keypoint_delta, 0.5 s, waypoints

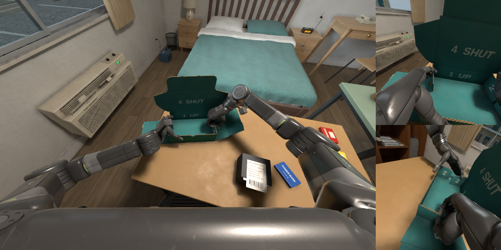R 141 567 378, 2 97 -25, -100 2 2, 0, tips 18 38 105, 19 53 106, 7 44 63, -10 43 56, -21 42 51. L -61 546 363, 62 73 29, 44 -2 -90, 96, tips 15 26 115, 27 -119 116, 4 -119 117, -13 -121 114, -29 -116 93. Base. Head 0 54. Camera 1411, 0 82 57, 100 0 0

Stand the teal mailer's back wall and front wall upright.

R501505501502500497502500498t502512493i502488493m500500500r500500500l500499501 L507510494505498524487492514t500500500i491495496m504506502r500500500l500500500 B500500500
